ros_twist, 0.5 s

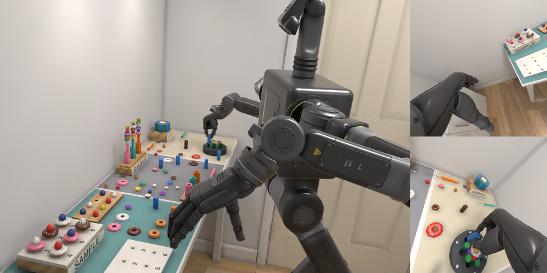R 152 -730 890, 2 1 -100, 65 -76 1, 5, tips 15 32 124, 16 59 126, 7 45 63, -10 43 56, -22 42 50. L 276 438 1113, 0 0 -100, -100 0 0, 96, tips 15 12 123, 21 -106 124, 4 -106 125, -13 -107 122, -28 -104 102. Base. Camera 353 1010 1503, -10 -94 -33, -99 8 7

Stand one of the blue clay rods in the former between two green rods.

right_twist: {linear: {x: -0.003, y: -0.001, z: -0.038}, angular: {x: 0.00, y: 0.00, z: 0.00}}
right_gripper: {position: 0.000}
right_thumb: {thumb_x: 0.000, thumb_y: 0.000, thumb_z: 0.000}
right_index: {index_x: 0.000, index_y: 0.000, index_z: 0.000}
right_middle: {middle_x: 0.000, middle_y: 0.000, middle_z: 0.000}
right_ring: {ring_x: 0.000, ring_y: 0.000, ring_z: 0.000}
right_little: {little_x: 0.000, little_y: 0.000, little_z: 0.000}
left_twist: {linear: {x: 0.000, y: 0.000, z: 0.000}, angular: {x: 0.00, y: 0.00, z: 0.00}}
left_gripper: {position: 0.096}
left_thumb: {thumb_x: 0.000, thumb_y: 0.000, thumb_z: 0.000}
left_index: {index_x: 0.000, index_y: 0.000, index_z: 0.000}
left_middle: {middle_x: 0.000, middle_y: 0.000, middle_z: 0.000}
left_ring: {ring_x: 0.000, ring_y: 0.000, ring_z: 0.000}
left_little: {little_x: 0.000, little_y: 0.000, little_z: 0.000}
cmd_vel: {linear: {x: 0.000, y: 0.000}, angular: {z: 0.000}}
